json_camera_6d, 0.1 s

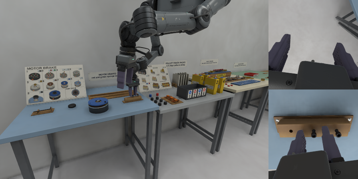R -11 38 1000, 0 95 30, 83 -17 53, 33. L -41 -30 563, -12 93 35, 33 -30 90, 82. Base. Camera 1238, 0 -95 -31
{"right": {"position": [-0.011, 0.038, 1.000], "rotation": [-0.553, -0.253, 0.794, 0.833, -0.169, 0.527], "gripper": 0.033}, "left": {"position": [-0.041, -0.030, 0.563], "rotation": [-0.937, -0.220, 0.272, 0.330, -0.298, 0.896], "gripper": 0.082}, "base": [0.000, 0.000, 0.000]}

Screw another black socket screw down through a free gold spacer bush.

{"right": {"position": [-0.012, 0.038, 1.001], "rotation": [-0.553, -0.253, 0.793, 0.833, -0.168, 0.527], "gripper": 0.007}, "left": {"position": [-0.041, -0.030, 0.563], "rotation": [-0.937, -0.220, 0.272, 0.330, -0.298, 0.895], "gripper": 0.082}, "base": [0.000, 0.000, 0.000]}
